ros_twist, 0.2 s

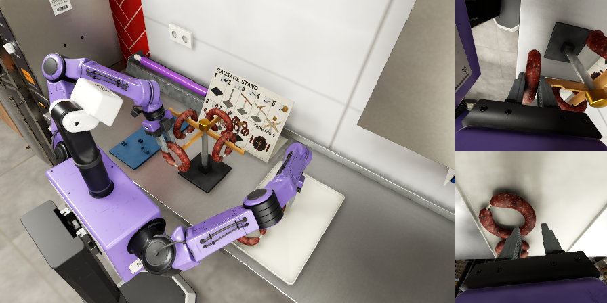R 577 -299 72, -29 -12 -95, 38 -92 0, 42. L 323 61 290, 5 -32 -95, 99 14 0, 28. Base. Camera -76 -586 1104, 49 45 -75, 70 -71 4

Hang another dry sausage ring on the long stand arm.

right_twist: {linear: {x: 0.004, y: 0.008, z: 0.000}, angular: {x: 0.00, y: 0.00, z: 0.00}}
right_gripper: {position: 0.042}
left_twist: {linear: {x: 0.004, y: 0.004, z: -0.003}, angular: {x: 0.00, y: 0.00, z: 0.00}}
left_gripper: {position: 0.000}
cmd_vel: {linear: {x: 0.000, y: 0.000}, angular: {z: 0.00}}
